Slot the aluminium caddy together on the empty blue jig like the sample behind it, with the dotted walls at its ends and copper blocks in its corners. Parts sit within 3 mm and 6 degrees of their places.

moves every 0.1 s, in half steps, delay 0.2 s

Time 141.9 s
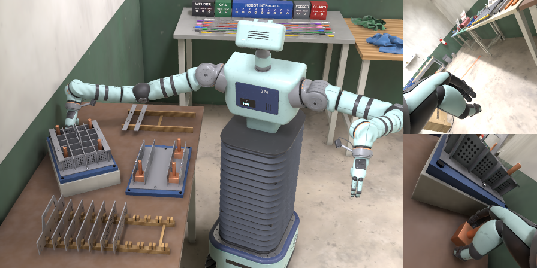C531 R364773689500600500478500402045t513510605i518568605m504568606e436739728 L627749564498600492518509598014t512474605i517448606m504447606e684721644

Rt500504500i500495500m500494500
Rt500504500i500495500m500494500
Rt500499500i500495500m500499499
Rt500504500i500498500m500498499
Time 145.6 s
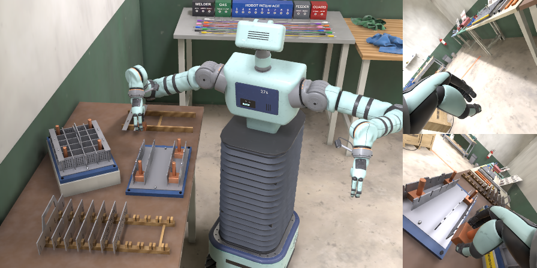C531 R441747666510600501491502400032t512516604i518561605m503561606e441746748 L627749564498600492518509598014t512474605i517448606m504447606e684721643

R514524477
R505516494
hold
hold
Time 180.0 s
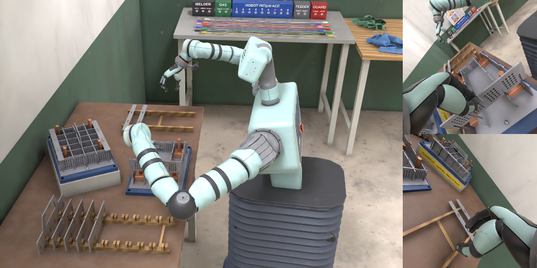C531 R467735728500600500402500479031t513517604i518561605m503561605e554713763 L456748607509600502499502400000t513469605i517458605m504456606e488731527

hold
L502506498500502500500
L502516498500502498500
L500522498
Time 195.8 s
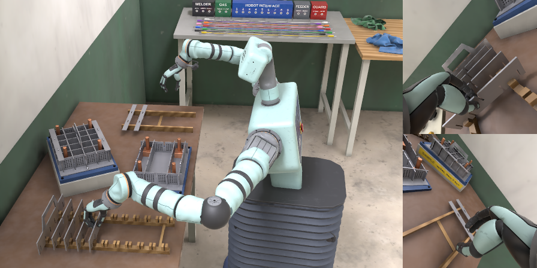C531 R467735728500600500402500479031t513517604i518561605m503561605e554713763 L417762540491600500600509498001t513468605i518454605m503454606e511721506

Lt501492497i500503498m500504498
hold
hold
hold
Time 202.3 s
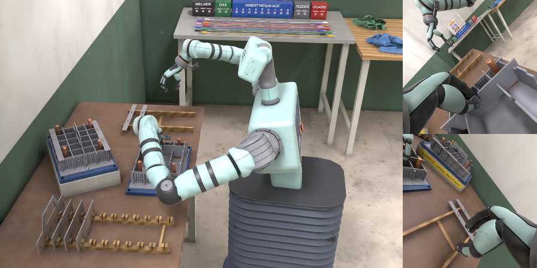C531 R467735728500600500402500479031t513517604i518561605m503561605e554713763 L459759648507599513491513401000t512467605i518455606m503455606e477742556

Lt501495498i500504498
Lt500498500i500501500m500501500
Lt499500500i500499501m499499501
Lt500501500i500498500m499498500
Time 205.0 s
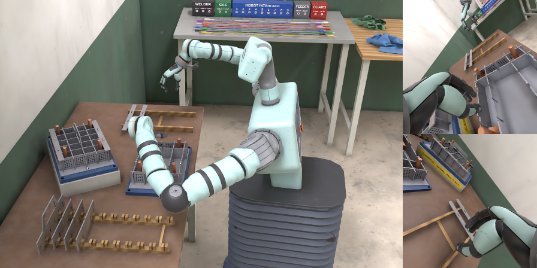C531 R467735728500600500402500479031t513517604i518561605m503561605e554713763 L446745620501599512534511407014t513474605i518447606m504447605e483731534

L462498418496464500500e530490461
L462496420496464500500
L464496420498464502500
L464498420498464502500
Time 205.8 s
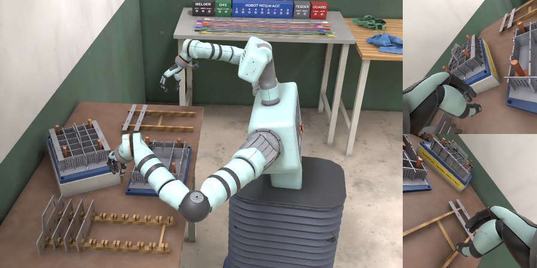C531 R467735728500600500402500479031t513517604i518561605m503561605e554713763 L429745584496600509578509438014t513474605i518447606m504447605e497723515

L464498420498464502500
L464498420498464502500
L464498420496464500500
L464496420496464500500
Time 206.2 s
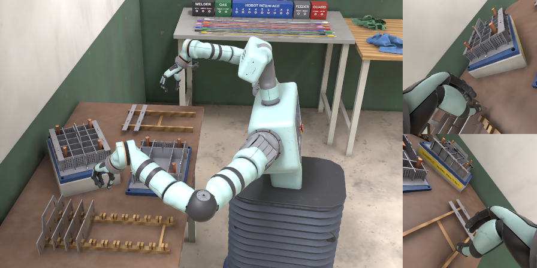C531 R467735728500600500402500479031t513517604i518561605m503561605e554713763 L420745566493600506592509461014t513474605i518447606m504447605e502720511

L464498422498464502500
L465506426498466502500
L469516432496470502500
L482528460498480500500
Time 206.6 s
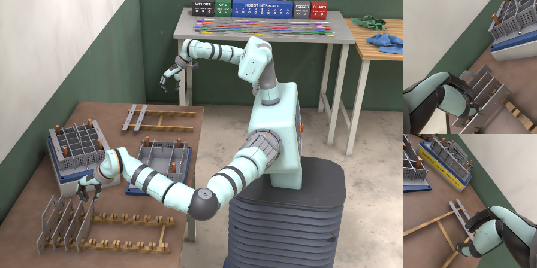C531 R467735728500600500402500479031t513517604i518561605m503561605e554713763 L412745548492600502599508487014t513474605i518447606m504447605e503718510

L495532487
L500520498498498502500
hold
hold
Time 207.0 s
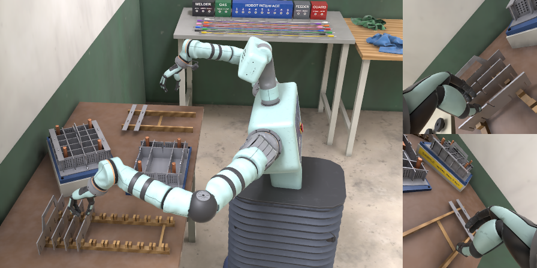C531 R467735728500600500402500479031t513517604i518561605m503561605e554713763 L408752541492600501600508499014t513474605i518447606m504447605e502720511

hold
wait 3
L504496502
hold
hold
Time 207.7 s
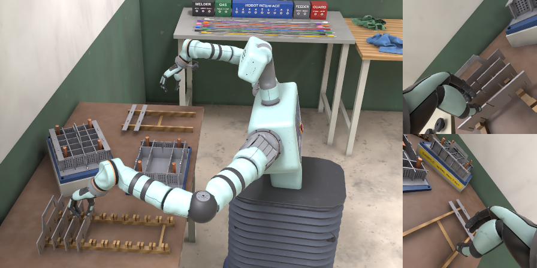C531 R467735728500600500402500479031t513517604i518561605m503561605e554713763 L408752541492600500600508499014t513474605i518447606m504447605e502720511

hold
L502512498
L500528496502502500500
L500534496
L502534496
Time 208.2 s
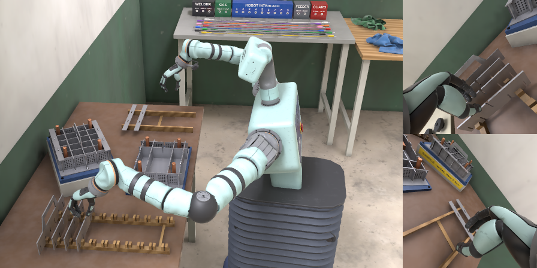C531 R467735728500600500402500479031t513517604i518561605m503561605e554713763 L408753541492600500600508499014t513474605i518447606m504447605e503721511

L504528498
L502520500
L502510500
hold
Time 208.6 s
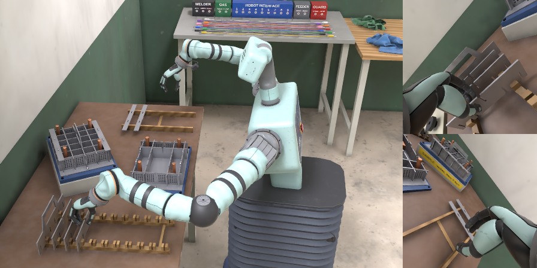C531 R467735728500600500402500479031t513517604i518561605m503561605e554713763 L408761540492600501600508498014t513474605i518447606m504447605e503724511

hold
Lt500496500i500504500m500503500
Lt500494500i500506500m500505500
Lt500494500i500507500m500505500
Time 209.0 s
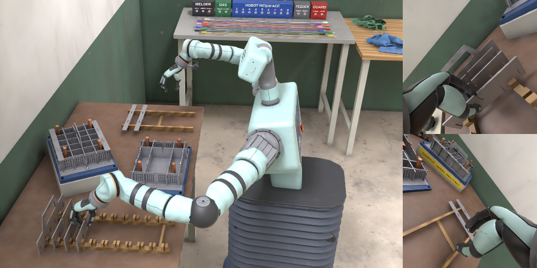C531 R467735728500600500402500479031t513517604i518561605m503561605e554713763 L408763540492600501600508498014t513474605i518447606m504447605e503725511

Lt500494500i500507500m500505500
Lt500494500i500506500m500505500
Lt500496500m500506500
Lt500495498i499505498m500501499
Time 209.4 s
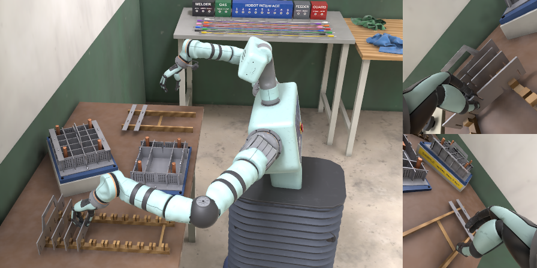C531 R467735728500600500402500479031t513517604i518561605m503561605e554713763 L408763540492600501600508498001t513468605i518454606m504453606e503725511

Lt501491496i499507497m500501498
Li499506498m500501498
L502494500
L502476500504502500500m500502499
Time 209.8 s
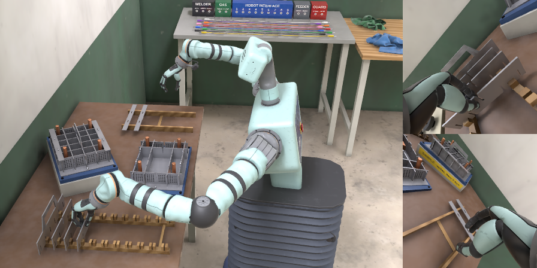C531 R467735728500600500402500479031t513517604i518561605m503561605e554713763 L408763540492600501600508498000t513467605i518456606m504454605e503725511

L504456500506500501500
L504430500506500501500
L504410500
L512404503500506500500
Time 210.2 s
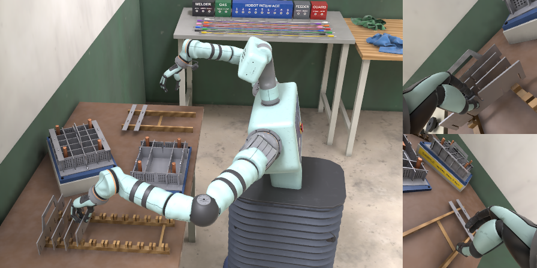C531 R467735728500600500402500479031t513517604i518561605m503561605e554713763 L408757540492600503600508498000t513467605i518456606m504454605e504723510

L523410510500512500500
L542442518500522500500
L558478526500532498500
L565494529500536498500
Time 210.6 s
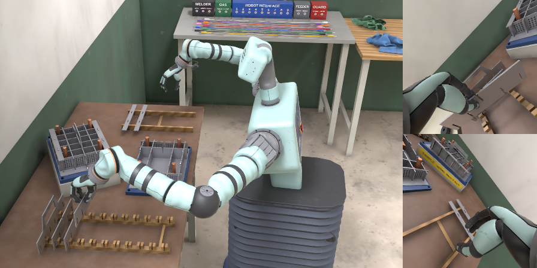C531 R467735728500600500402500479031t513517604i518561605m503561605e554713763 L411738542491600505599509491000t513467605i518456606m504454605e504715510

L565498531502538500500
L563498535502538500500e532490485
L560498538500538498500
L558498544500538498500
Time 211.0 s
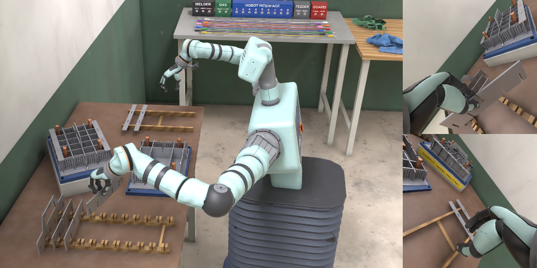C531 R467735728500600500402500479031t513517604i518561605m503561605e554713763 L425737549493600507593509465000t513467605i518456606m504454605e513709505

L555498552502536498500
L552498560502536498500
L548498565500538498500
L543498573500538498500
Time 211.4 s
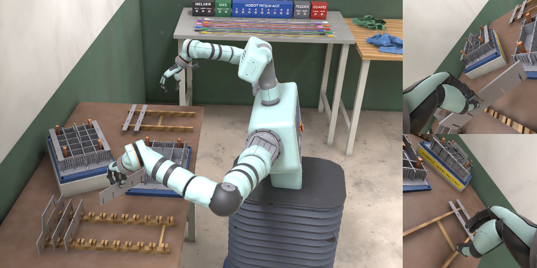C531 R467735728500600500402500479031t513517604i518561605m503561605e554713763 L436737560495600508580509441000t513467605i518456606m504454605e518707503

L540498583502538498500
L535496592502538500500
L530496598502536500500
L528496601500536500500
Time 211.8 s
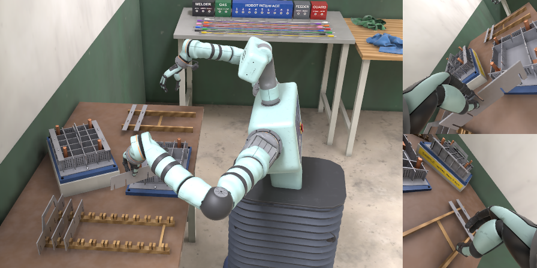C531 R467735728500600500402500479031t513517604i518561605m503561605e554713763 L445737576498600509560508421000t513467605i518456606m504454605e512712505

L527496605500536500500
L525496607502536500500
L525496605502536500500
L525496605502536500500
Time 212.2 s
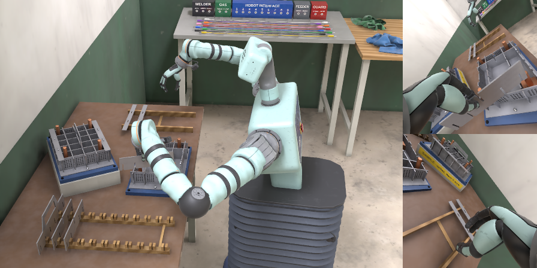C531 R467735728500600500402500479031t513517604i518561605m503561605e554713763 L451736599500600508537508407000t513467605i518456606m504454605e497719515

L523494605502536500500
L523494605502534500500
L524500601502532500500e452520598
L520520578502526500500
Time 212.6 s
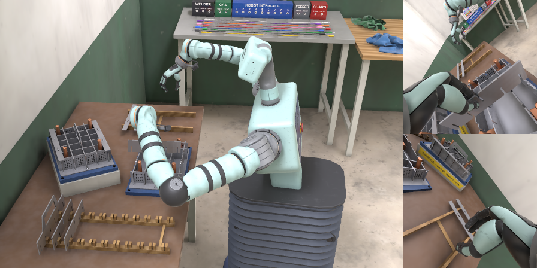C531 R467735728500600500402500479031t513517604i518561605m503561605e554713763 L455736623503600508510508401000t513467605i518456606m504454605e482723532

L513540550502518500500
L506546521
L504540502
L502520498
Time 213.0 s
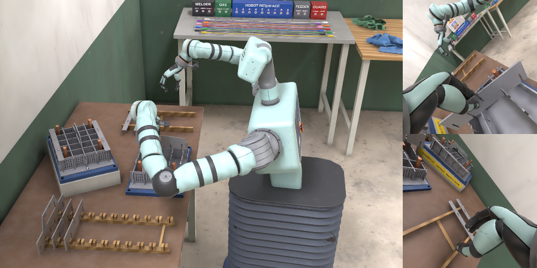C531 R467735728500600500402500479031t513517604i518561605m503561605e554713763 L459742638505600507492508401000t513467605i518456606m504454605e475728548

L502504498
L502498498
hold
hold
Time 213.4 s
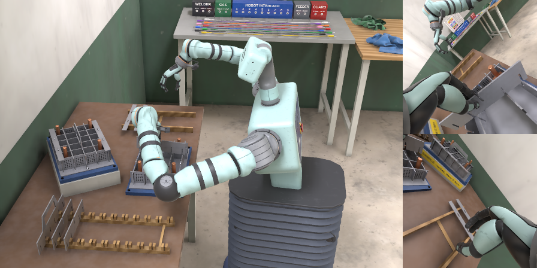C531 R467735728500600500402500479031t513517604i518561605m503561605e554713763 L459747638504600508492508401000t513467605i518456606m504454605e476732549

hold
hold
hold
L502496496
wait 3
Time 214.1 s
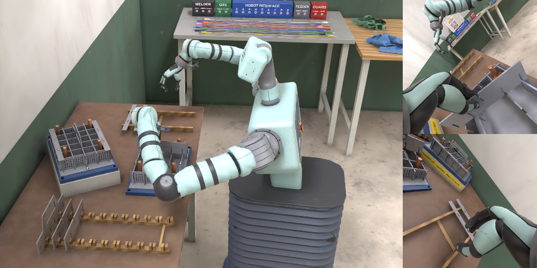C531 R467735728500600500402500479031t513517604i518561605m503561605e554713763 L459747638504600508492508401000t513467605i518456606m504454605e476732548

L500500496500498496500
L500502496501496494500
L500504498503494494500
L498504498503492494500
L498502496503494494500
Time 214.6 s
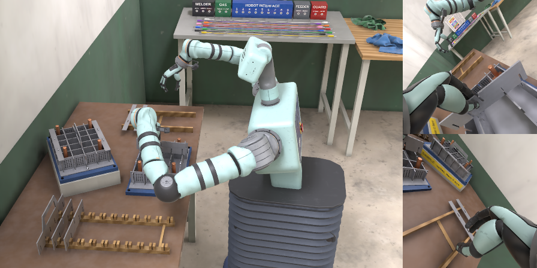C531 R467735728500600500402500479031t513517604i518561605m503561605e554713763 L459747638507599508494509401000t513467605i518456606m504454605e476733548

L500502496503494494500
hold
hold
hold
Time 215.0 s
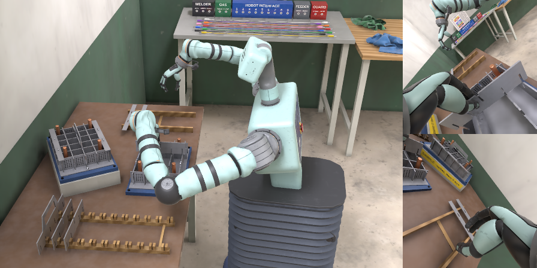C531 R467735728500600500402500479031t513517604i518561605m503561605e554713763 L458749637511599511500511401000t513467605i518456606m504454605e477734547

L502508500
L502520500
L502526500
L502526498
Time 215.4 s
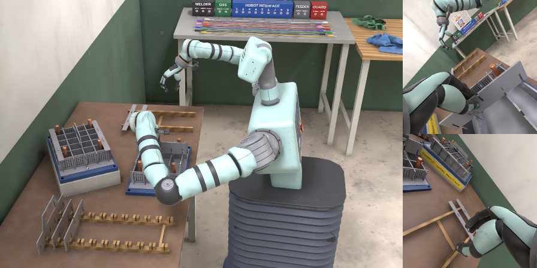C531 R467735728500600500402500479031t513517604i518561605m503561605e554713763 L458750638511599511500511401000t513467605i518456606m504454605e477735547

L502524498
L502520498
L502510498
hold
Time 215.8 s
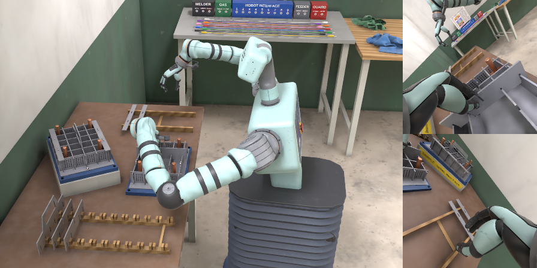C531 R467735728500600500402500479031t513517604i518561605m503561605e554713763 L458756638511599511500511401000t513467605i518456606m504454605e479739547

hold
L502506498
L502516498
L502518498
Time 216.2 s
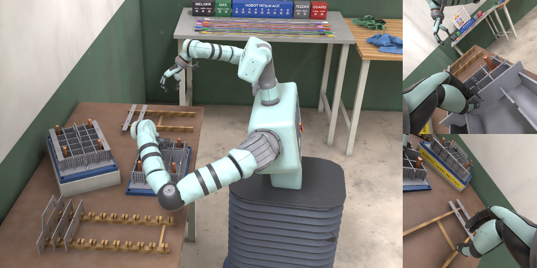C531 R467735728500600500402500479031t513517604i518561605m503561605e554713763 L458758638511599511500511401000t513467605i518456606m504454605e479740547

L502514498
L500506498
Lt501494498i500505498m500501499
Lt500498500i500502500m500501500
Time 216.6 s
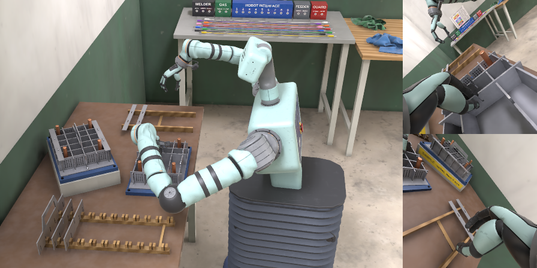C531 R467735728500600500402500479031t513517604i518561605m503561605e554713763 L459762638511599511500511401000t513467605i518456606m504454605e480742546

Lt500501500i500499500m500499500
Lt500501500i500498500m500499500
Lt500502500i500498500m500498500
Lt500502500i500497500m500497500
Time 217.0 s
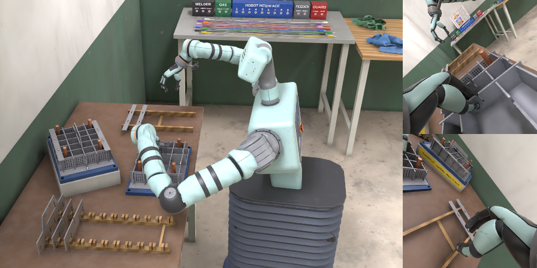C531 R467735728500600500402500479031t513517604i518561605m503561605e554713763 L458762638511599511500511401002t513468605i518455606m504453605e480743547

Lt500505500i499493500m500494500
hold
Li500496499m500498500
hold
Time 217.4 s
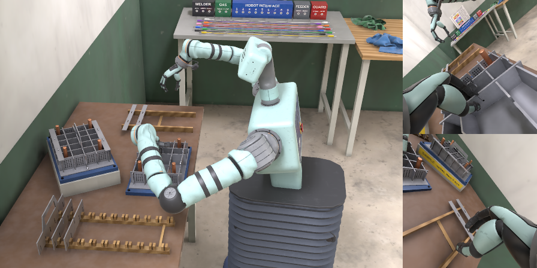C531 R467735728500600500402500479031t513517604i518561605m503561605e554713763 L458762638511599511500511401010t512471605i517450606m504449605e480743547

hold
hold
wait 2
L502480498
L502458498
